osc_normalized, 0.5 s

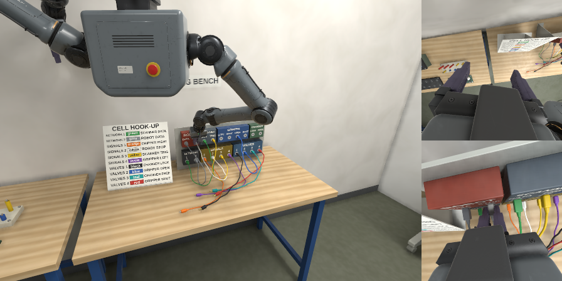R 369 -150 211, 49 18 -85, 34 -94 0, 13. L 243 438 685, 10 -1 -99, 2 -100 2, 94. Base. Camera -850 -263 714, 93 2 -38, 2 -100 0

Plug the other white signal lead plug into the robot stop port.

[0.000, 0.000, 0.000, 0.000, 0.002, 0.003, 0.50, 0.000, 0.000, 0.000, 0.000, 0.000, 0.000, -1.00, -0.002, -0.001, -0.001]
